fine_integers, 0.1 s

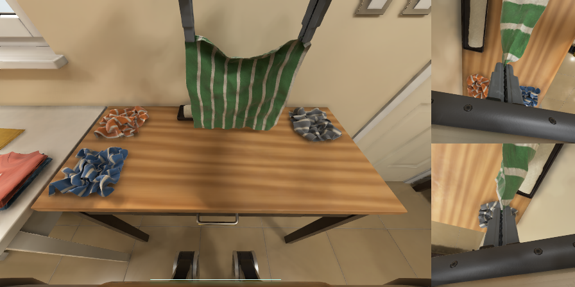R 518 -200 1152, 11 0 -99, 82 57 8, 2. L 519 57 1152, 10 0 -99, -99 5 -10, 2. Base. Head 0 50. Camera 117 0 1252, 65 0 -76, 0 -100 0
51789,-19990,115179,14181,26950,684,170,51887,5749,115245,-21112,22227,-1111,191,0,0,0,8,8682

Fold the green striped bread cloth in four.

53558,-21385,114575,14303,26613,851,0,53757,4552,114642,-20879,22175,-1384,0,-1,-2,0,23,8659
